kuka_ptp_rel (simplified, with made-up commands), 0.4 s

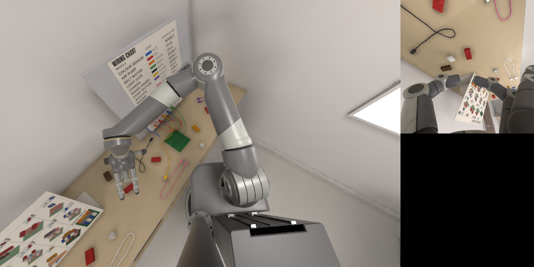R joints -10 66 80 118 -87 56 -94, 181 522 235, -20 32 -93, -92 -38 7, 27, tips 0 -26 158, 30 123 158, 0 24 160, -30 124 157. Torso joints 854. Base. Head -4 62. Camera 4 153 924, 47 -3 -88, -7 -100 0

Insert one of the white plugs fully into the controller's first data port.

PTP_REL {A1 -15.60, A2 2.94, A3 -2.72, A4 -4.84, A5 -1.24, A6 -0.04, A7 -2.40}
